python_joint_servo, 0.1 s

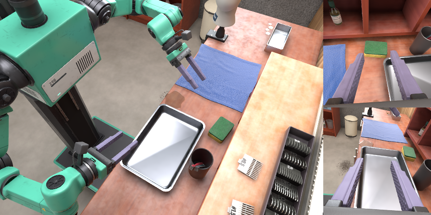R joints -5 38 2 110 -74 77 -79, 374 -82 186, 12 94 -33, 99 -9 11, 50. L joints -21 64 26 133 -125 57 33, 468 229 202, 80 -16 -58, -8 -98 16, 48. Torso joints 710. Camera 623 -290 805, -29 49 -82, 86 51 0
right.servo_j([-0.096, 0.660, 0.040, 1.927, -1.298, 1.351, -1.382])
right.gripper.move(0.050)
left.servo_j([-0.372, 1.117, 0.461, 2.329, -2.177, 0.993, 0.572])
left.gripper.move(0.048)
torso.move(0.710)

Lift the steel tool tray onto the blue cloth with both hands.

right.servo_j([-0.149, 0.661, 0.023, 1.934, -1.347, 1.343, -1.477])
right.gripper.move(0.046)
left.servo_j([-0.244, 1.135, 0.199, 2.362, -2.355, 1.031, 0.761])
left.gripper.move(0.045)
